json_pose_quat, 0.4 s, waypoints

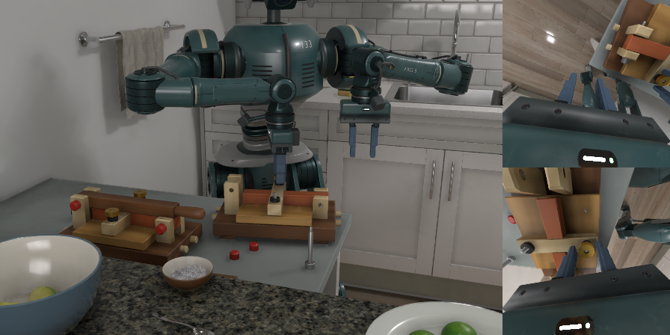R 342 -87 109, 0 0 -100, -98 21 0, 36. L 399 100 168, 0 0 -100, -37 -93 0, 35. Base. Camera 1537 -494 543, -91 26 -31, 27 96 -1
{"right": {"position": [0.342, -0.087, 0.109], "rotation": [0.002, 0.627, -0.779, -0.002], "gripper": 0.036}, "left": {"position": [0.399, 0.100, 0.168], "rotation": [0.002, -0.982, 0.188, -0.002], "gripper": 0.035}, "base": [0.000, 0.000, 0.000]}

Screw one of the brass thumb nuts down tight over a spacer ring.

{"right": {"position": [0.342, -0.086, 0.109], "rotation": [0.001, 0.627, -0.779, -0.002], "gripper": 0.031}}
